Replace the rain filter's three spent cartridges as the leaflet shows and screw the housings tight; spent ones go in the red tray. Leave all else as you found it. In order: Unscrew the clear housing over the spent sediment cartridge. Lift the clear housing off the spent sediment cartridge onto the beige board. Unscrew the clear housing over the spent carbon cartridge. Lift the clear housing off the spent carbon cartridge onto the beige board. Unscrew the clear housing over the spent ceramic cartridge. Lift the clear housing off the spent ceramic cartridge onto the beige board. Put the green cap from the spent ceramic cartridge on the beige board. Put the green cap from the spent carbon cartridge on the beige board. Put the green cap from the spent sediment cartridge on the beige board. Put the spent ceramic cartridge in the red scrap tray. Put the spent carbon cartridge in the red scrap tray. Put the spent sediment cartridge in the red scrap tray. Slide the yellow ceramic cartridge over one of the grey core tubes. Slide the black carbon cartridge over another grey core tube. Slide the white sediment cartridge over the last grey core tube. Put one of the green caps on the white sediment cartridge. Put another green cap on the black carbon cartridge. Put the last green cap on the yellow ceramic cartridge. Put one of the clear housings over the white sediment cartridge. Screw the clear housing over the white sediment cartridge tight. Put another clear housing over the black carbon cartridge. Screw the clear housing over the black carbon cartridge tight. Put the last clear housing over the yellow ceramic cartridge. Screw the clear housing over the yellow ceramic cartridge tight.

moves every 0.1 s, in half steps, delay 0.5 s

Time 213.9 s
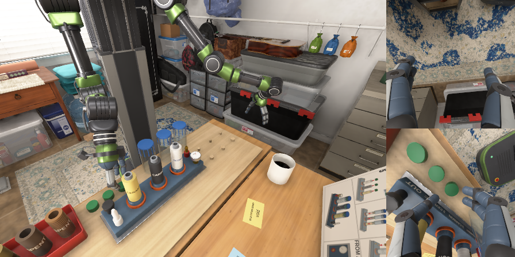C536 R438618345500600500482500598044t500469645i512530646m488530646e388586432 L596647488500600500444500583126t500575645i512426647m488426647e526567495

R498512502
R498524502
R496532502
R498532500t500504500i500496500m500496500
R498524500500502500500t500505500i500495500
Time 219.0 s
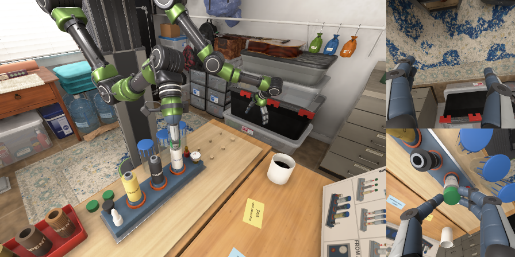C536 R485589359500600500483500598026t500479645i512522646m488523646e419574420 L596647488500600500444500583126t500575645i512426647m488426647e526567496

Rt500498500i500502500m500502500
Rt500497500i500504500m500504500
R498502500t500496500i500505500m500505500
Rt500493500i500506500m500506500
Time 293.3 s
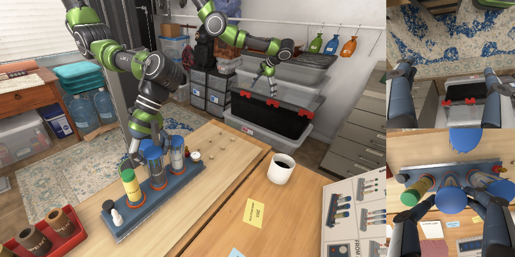C536 R471589344501600500575499566048t500467645i512532646m488532647e418526413 L596602488500600500444500583126t500575645i512426647m488426647e526523496

R496502502500454500500t500496500i500504500m500503500
R498502500500416498500t500496500m500504500
R498502498500390498500m500503500
R498500498498382500500t500498501
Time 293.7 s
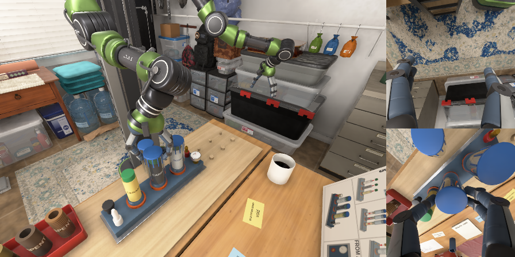C536 R470589344500600499598500519050t500467645i512534646m488534647e424518406 L596602488500600500444500583126t500575645i512426647m488426647e526523496

R498500498498380500500
R498500500498380500500
R498502500498382500500
R498502500498382498500
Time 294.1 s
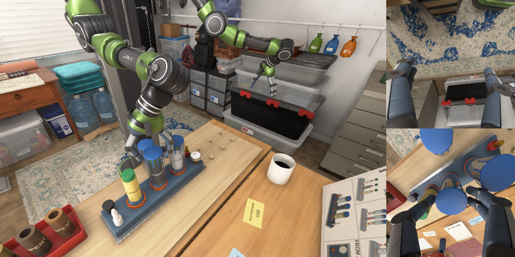C536 R470589345500600500591499542057t500463645i512537646m488537647e422522409 L596602488500600500444500583126t500575645i512426647m488426647e526523496

R498502500498380498500
R498500498498388498500t500504500i500496500m500496500
R498500498498422498500t500505500i500495500m500495500
R498500498498460498500t500505500i500495500m500495500
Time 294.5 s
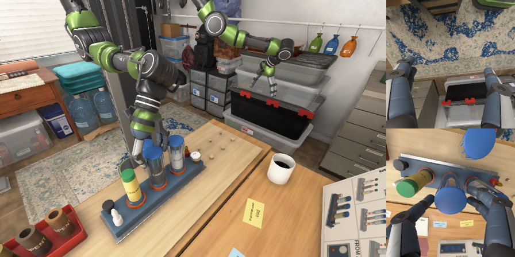C536 R471589344500600501537499593061t500461646i512538646m488539647e412531418 L596602488500600500444500583126t500575645i512426647m488426647e526523496

R496502501500484500500t500505500i500495500m500495500
R496502501500500500500t500507498i500495499m500495499
R496502501502540500500t500521494i500484497m500485497
R496502501502584500500t500533488i500475493m500475493
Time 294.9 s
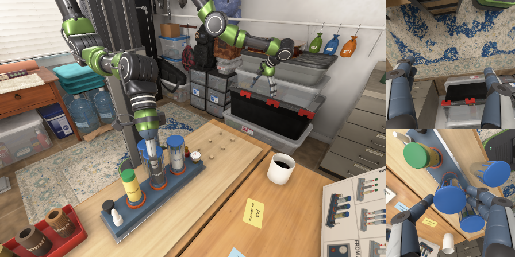C536 R471589344500600500458500591058t500462646i512537647m488537647e403536423 L596602488500600500444500583126t500575645i512426647m488426647e526523496

R494502501500612500500
R494500503498622500500t500530490m500477494
R494500503498624502500t500526492i500479495m500480495
R494500503500626502500t500524493i500481496m500482496
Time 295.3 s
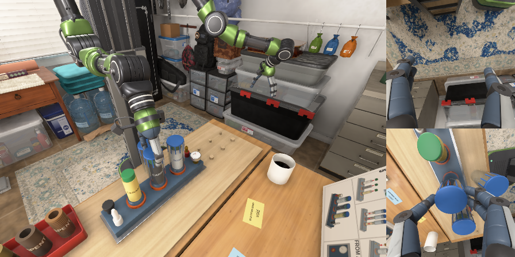C536 R471589344500600500449500586050t500466646i512533647m488533647e402536423 L596602488500600500444500583126t500575645i512426647m488426647e526522496

R494500503500626502500t500522494i500482496m500483496
R494500503500626502500t500521494i500483496m500484496
R495500505500624502500i500484496
R495500505500616502500t500515497i500488498m500488498
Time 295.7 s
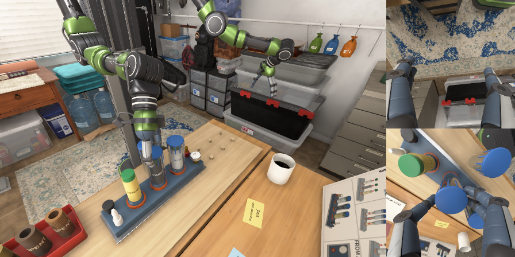C536 R471589344501600501505499600047t500468645i512532646m488532646e407534421 L596602488500600500444500583126t500575645i512426647m488426647e526523496

R495498505500578502500t500505499i500496499m500496499
Rt500499500i500501500m500501500
Rt500498500i500502500m500502500
Rt500497500i500503500m500502500
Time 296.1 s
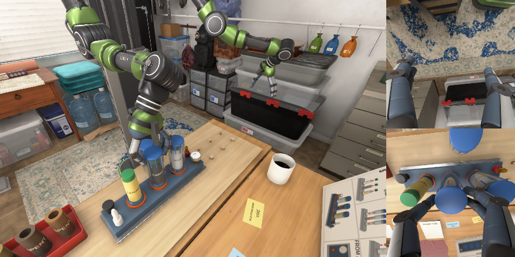C536 R470589344501600500581499559047t500468645i512532646m488532646e420523411 L596602488500600500444500583126t500575645i512426647m488426647e526523496

Rt500496500i500504500m500503500
Rt500496500m500504500
R498502498m500504500
R498502498500492500500m500502500
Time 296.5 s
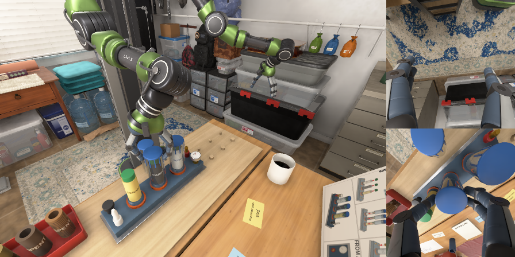C536 R470589344500600500598500519051t500466645i512534646m488534647e424518406 L596602488500600500444500583126t500575645i512426647m488426647e526523496

R498502498500458500500
R498502498500418498500
R498502500500390498500
R496500501498382500500t500499501
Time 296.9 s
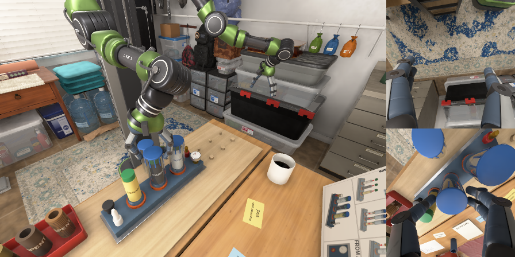C536 R470589345500600500598500519058t500462645i512537646m488537647e424518406 L596602488500600500444500583126t500575645i512426647m488426647e526523496

R498500500498380500500
R498500500498380500500
R498502500498380500500
R498502500498380498500
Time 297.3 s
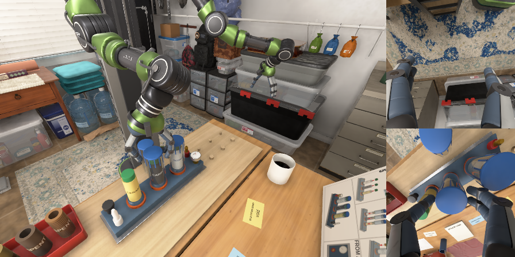C536 R470589344500600500591499541060t500461645i512538646m488539647e422521409 L596602488500600500444500583126t500575645i512426647m488426647e526523496

R498502500500380498500
R498500498498386498500t500504500i500496500m500496500
R498500498498420498500t500505500i500495500m500495500
R498502496498458498500t500505500m500495500
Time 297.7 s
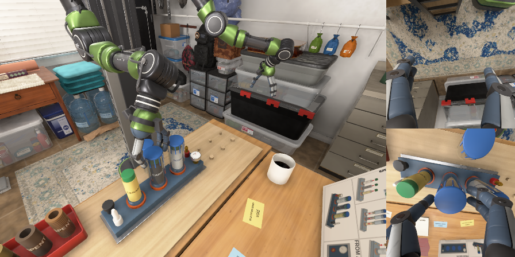C536 R471589344500600501538499592061t500460646i512538646m488539647e412531418 L596602488500600500444500583126t500575645i512426647m488426647e526523496

Rt500505500i500495500m500495500
R496504501500502500500t500504499i500497500m500497500
R496502501500540500500t500517495i500487497m500487497
R494502501500582500500t500529489i500477494m500477494
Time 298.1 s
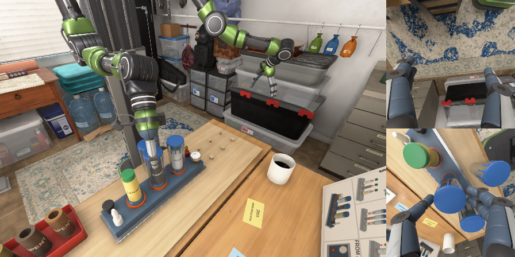C536 R471589344500600500458500591058t500462646i512536646m488537647e403536423 L596602488500600500444500583126t500575645i512426647m488426647e526523496

R494502501500612500500t500532488i500475493m500476493
R494500501500622500500t500530490
R494500501500624500500t500527491i500478494m500479494
R494500503500624502500t500525492i500479495m500480495
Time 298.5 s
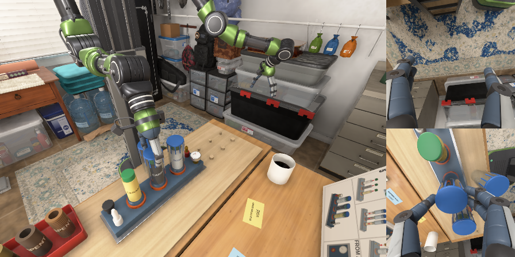C536 R471589344500600500449500586051t500466646i512534647m488534647e402536423 L596602488500600500444500583126t500575645i512426647m488426647e526522496

R494500503500624502500t500523493i500481496m500481496
R494500503500624502500t500522494m500482496
R494500503500624502500i500482496m500483496
R494498503500616502500t500516496i500486497m500487497
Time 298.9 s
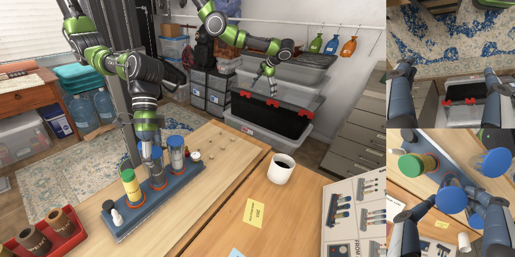C536 R471590344501600501515499599047t500468645i512532646m488532646e410532419 L596602488500600500444500583126t500575645i512426647m488426647e526523496

R494498503500578502500t500505499i500495499m500495499
Rt500499500i500501500m500501500
R496500502500508500500t500498500i500502500m500502500
R496502502500492500500t500497500i500503500m500503500
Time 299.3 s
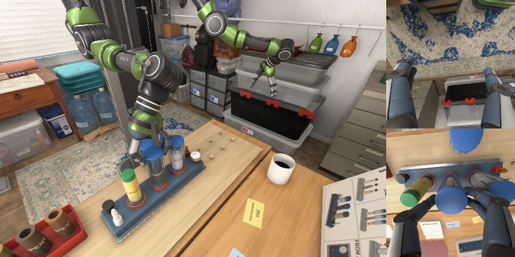C536 R470590344501600500581499559047t500468645i512532646m488532646e420523411 L596602488500600500444500583126t500575645i512426647m488426647e526523496

R498502500500454500500t500496500i500503500m500503500
R498502498500416500500t500495500i500504500m500504500
R500502498500390500500i500502500m500503500
R498500500498382500500m500501500
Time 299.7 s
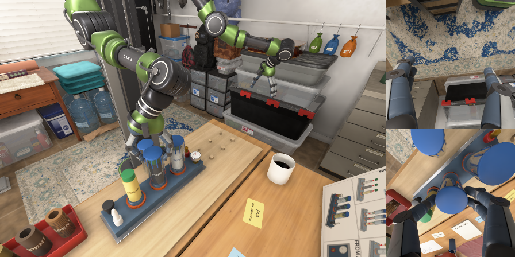C536 R470590344500600500598500519050t500467645i512534646m488534646e424518406 L596602488500600500444500583126t500575645i512426647m488426647e526523496

R498500500498380498500
R496500501498380498500
R496502499500382500500
R498502500498382500500
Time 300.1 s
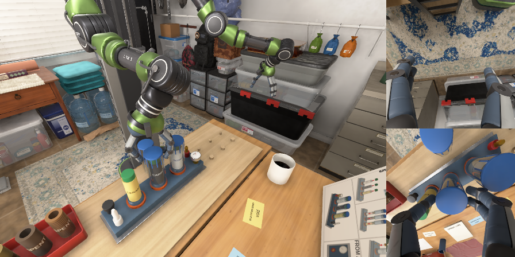C536 R470590344500600501587500550059t500462645i512538646m488538646e420524411 L596602488500600500444500583126t500575645i512426647m488426647e526523496

R500502500498380498500
R498500500498386498500t500504500i500496500m500496500
R498500498498422498500t500505500i500495500m500495500
R498500498498460498500t500505500
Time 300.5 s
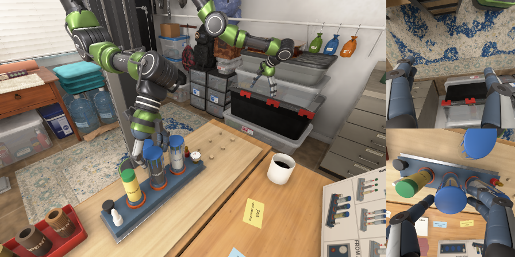C536 R471590344500600501529499596060t500461645i512538646m488538646e410533420 L596602488500600500444500583126t500575645i512426647m488426647e526523496

R496502501500486500500t500504500i500495500m500495500
R496502501500500500500t500506500i500495500m500495500
R496502501500540500500t500520495i500485497m500485497
R496502501500582500500t500532488i500475493m500475493
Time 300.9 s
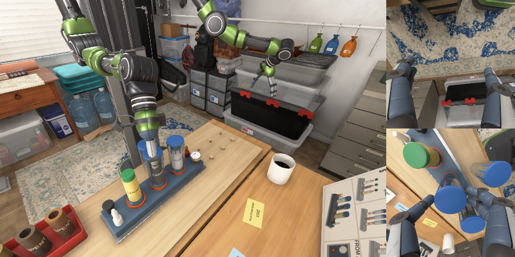C536 R471590344500600500458500591057t500462645i512537646m488537646e403536423 L596602488500600500444500583126t500575645i512426647m488426647e526523496

R496502501500612500500t500533487i500474492m500474492
R494500501500622500500t500532489i500475493m500475493
R494500501500626500500t500528491i500477494m500477494
R494500503500626500500t500526492i500478495m500479495
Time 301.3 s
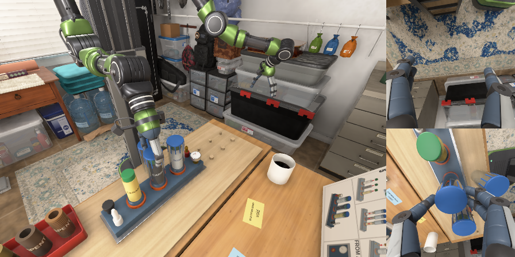C536 R471590344500600500449500586051t500466645i512533646m488533647e402536423 L596602488500600500444500583126t500575645i512426647m488426647e526523496

R494500503500624502500t500524493i500480495m500480495
R494500503500622502500t500523494i500481496m500481496
R494500503500624502500t500522494
R494498503500616502500t500517496i500486497m500486497
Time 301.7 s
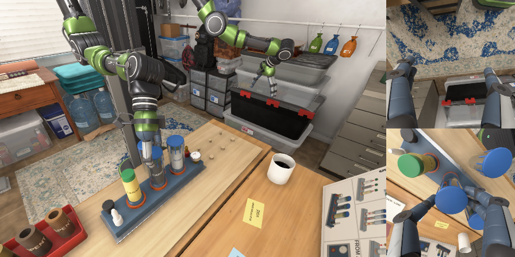C536 R471590344500600501506499600047t500468644i512532646m488532646e408534421 L596602488500600500444500583126t500575645i512426647m488426647e526523496

R494498503500578502500t500506499i500495499m500495499
Rt500499500i500501500m500501500
Rt500498500i500502500m500502500
R496500502t500497500i500503500m500503500
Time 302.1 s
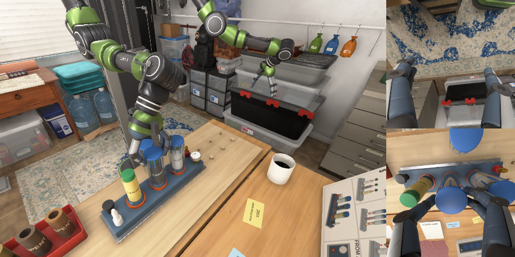C536 R470590344501600500575499567047t500468644i512532646m488532646e418526413 L596602488500600500444500583126t500575645i512426647m488426647e526523496

Rt500496500i500503500m500503500
Rt500496500i500503500m500503500
Rt500496501
hold
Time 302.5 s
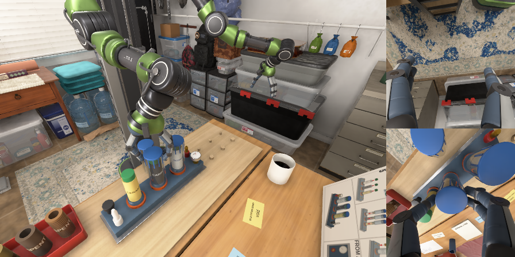C536 R470590344500600500598500519050t500467645i512534646m488534647e424518406 L596602488500600500444500583126t500575645i512426647m488426647e526523496

hold
R498500500500458500500
R498500500500416498500
R496502501500388500500
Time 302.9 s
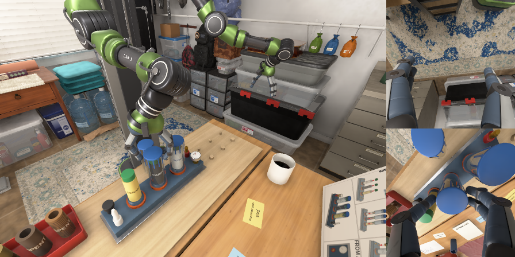C536 R470590345500600500598500519057t500463645i512537646m488537647e424518406 L596602488500600500444500583126t500575645i512426647m488426647e526523496

R496500501498380500500
R498500500498380500500
R498502500498380500500
R498502498498380498500
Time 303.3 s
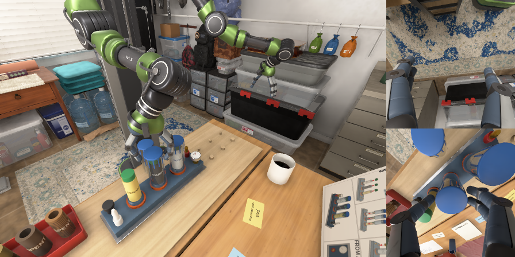C536 R470590344500600500594500533061t500460645i512538646m488538647e422521409 L596602488500600500444500583126t500575645i512426647m488426647e526523496

R498502498498380498500
R498500500498380498500
R498500500498386498500t500504500i500496500m500496500
R498502498498420498500t500505500i500495500m500495500
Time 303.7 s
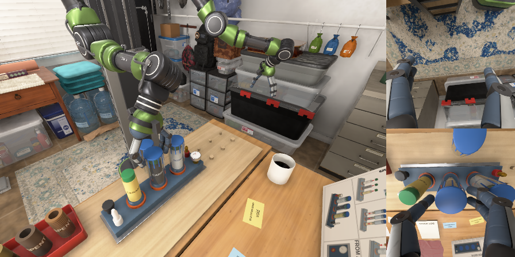C536 R471590344500600501547499588061t500460646i512538646m488538647e412531418 L596602488500600500444500583126t500575645i512426647m488426647e526523496

R498504496498458500500t500505500i500495500m500495500
R498504498500484500500t500505500i500495500m500495500
R498502498500502500500t500504499
R496502499500542500500t500517495i500486497m500487497
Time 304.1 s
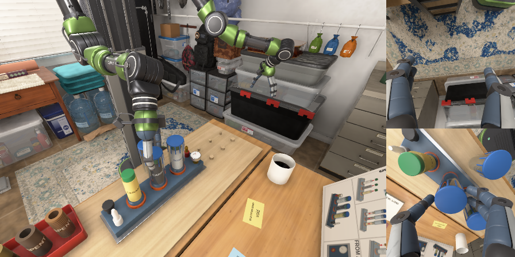C536 R471590344500600501473499596061t500460646i512538646m488538647e403536423 L596602488500600500444500583126t500575645i512426647m488426647e526523496

R496502499500584500500t500529489i500476493m500476493
R496502499500612500500t500531488i500474492m500474492
R496500501500620500500t500529489i500475493
R496500501498624500500t500527491i500476494m500476494
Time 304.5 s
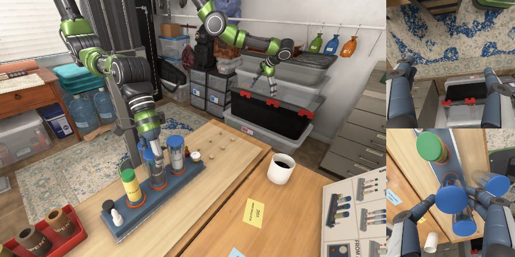C536 R471590344500600500448500586052t500465646i512534647m488534647e402536422 L596602488500600500444500583126t500575645i512426647m488426647e526522496

R496500501498624500500t500525493i500478495m500478495
R496500501498624500500t500524493i500479495m500479495
R496500502500624500500t500523493
R496500502500624500500t500522494i500480496m500480496
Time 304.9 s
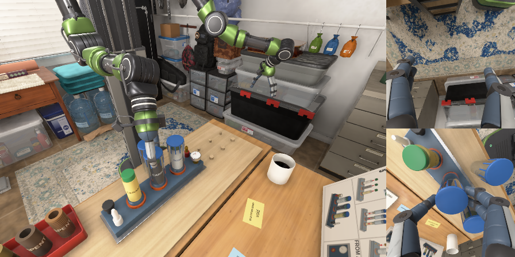C536 R471590344500600501487499599047t500469644i512533646m488533646e406535421 L596602488500600500444500583126t500575645i512426647m488426647e526523496

R496498502500616500500t500517496i500485497m500485497
R496498501500578502500t500506499i500495499m500495499
Rt500499500i500501500m500501500
R496500501500506500500t500498500i500502500m500502500
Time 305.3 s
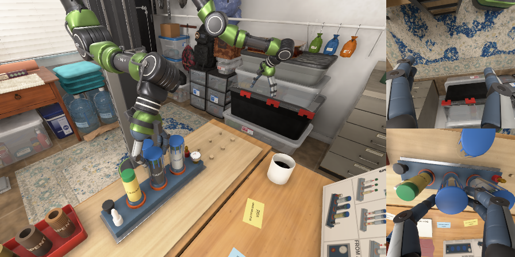C536 R470590344501600500560499580047t500468644i512533646m488533646e416528415 L596602488500600500444500583126t500575645i512426647m488426647e526523496

R496502501500490500500t500497500i500503500m500503500
R498502500500454500500t500497500i500504500m500504500
R498502500500416500500t500495500i500504500m500504500
R498502500500392500500i500502500
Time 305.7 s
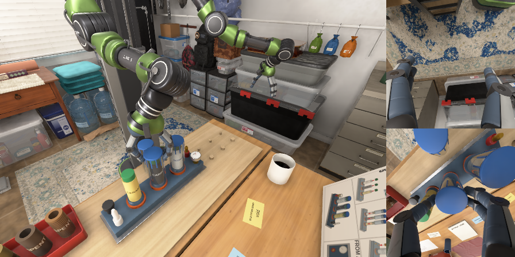C536 R470590344500600500598500520049t500467645i512533646m488533646e425518405 L596602488500600500444500583126t500575645i512426647m488426647e526523496

R498502500500382500500t500497501m500501500
R498502500500380500500i500501500
R498502500498380498500
R498502500498380498500
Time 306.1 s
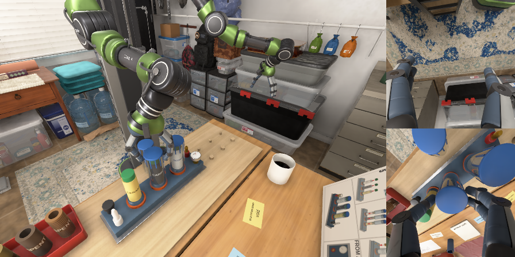C536 R470590344500600500596500528055t500464645i512536646m488536646e424519407 L596602488500600500444500583126t500575645i512426647m488426647e526523496

R498502500498380498500
R498500500498380498500
R498500498498388498500t500504500i500496500m500496500
R498500498498422498500t500505500i500495500m500495500
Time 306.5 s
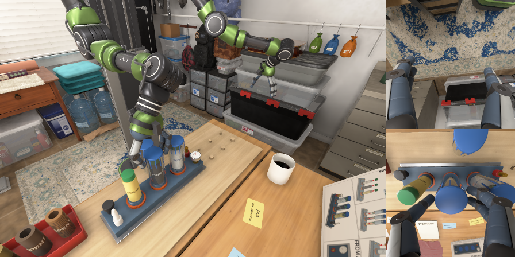C536 R471590344500600501554499584060t500460645i512538646m488537646e415529416 L596602488500600500444500583126t500575645i512426647m488426647e526523496

R498500498498460498500t500505500m500495500
R496502501500486500500t500505500i500499500m500499500
R496502501500502500500t500504499i500497500m500497500
R496502499500540500500t500515496i500488498m500488498
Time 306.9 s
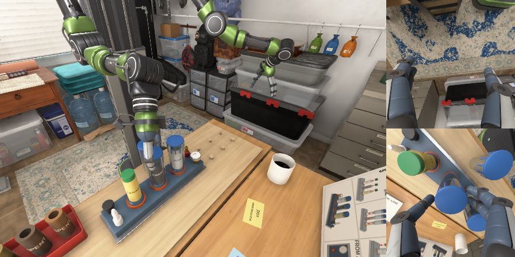C536 R471590344500600501473499596061t500460646i512538646m488538646e404536422 L596602488500600500444500583126t500575645i512426647m488426647e526523496

R494502501500582500500t500527491i500477495m500478495
R494502499500612500500t500532487i500473492m500473492
R496500501500622500500t500529489i500476494m500476493
R496500501500624500500t500528490
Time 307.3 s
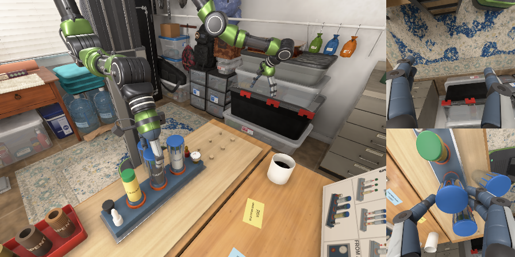C536 R471590344500600500449500586052t500465646i512535646m488534647e402536422 L596602488500600500444500583126t500575645i512426647m488426647e526522496

R496500501498624500500t500525492i500478495m500478494
R496500502498624502500t500524493i500480495m500479495
R496500502500624502500t500522493m500480495
R496500502500622500500t500522494i500481496m500481496
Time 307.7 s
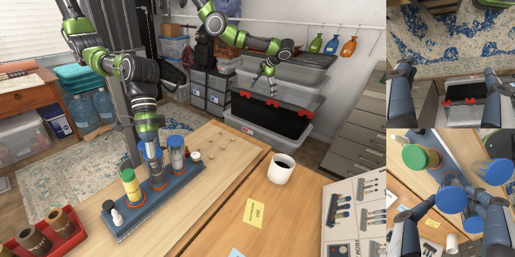C536 R471590344500600501487499599047t500468645i512533646m488532646e406535422 L596602488500600500444500583126t500575645i512426647m488426647e526523496

R496498502500616500500t500516496i500486497m500486497
R496498502500578502500t500506499i500495499m500495499
Rt500499500i500501500m500501500
Rt500498500i500502500m500502500
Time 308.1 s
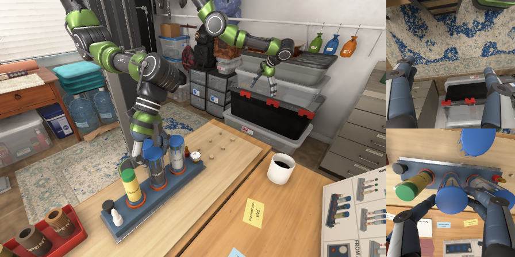C536 R471590344501600500561499580047t500469644i512533646m488532646e416528415 L596602488500600500444500583126t500575645i512426647m488426647e526523496

Rt500498500i500503500m500503500
R496500501t500497500i500504500m500504500
Rt500495500i500504500m500504500
hold
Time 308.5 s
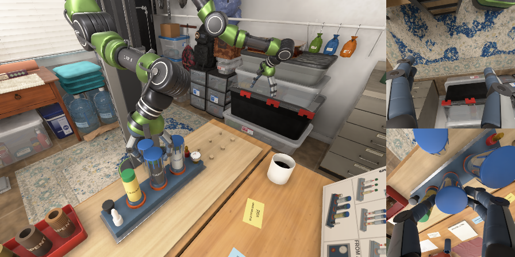C536 R470590344500600500597500523048t500468645i512533646m488533646e424518406 L596602488500600500444500583126t500575645i512426647m488426647e526523496

Ri500501500
hold
R498500500500478498500
R498500500500436498500
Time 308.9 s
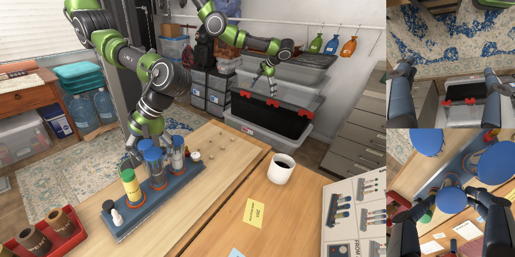C536 R470590344500600500598500519054t500465645i512536646m488536646e425517405 L596602488500600500444500583126t500575645i512426647m488426647e526523496

R496502501500402500500t500500501
R496502501498384500500
R498502500498380500500
R498502500498380500500
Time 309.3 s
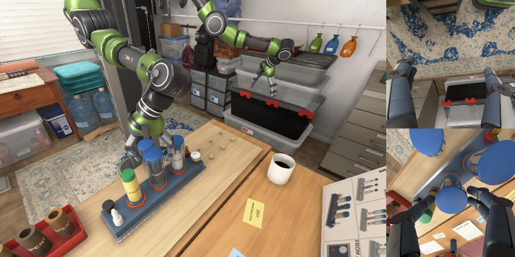C536 R470590344500600500598500520061t500461645i512538646m488538646e425518406 L596602488500600500444500583126t500575645i512426647m488426647e526523496

R498500500498380500500
R498502500498380498500
R498502500498380498500
R498502500498380498500
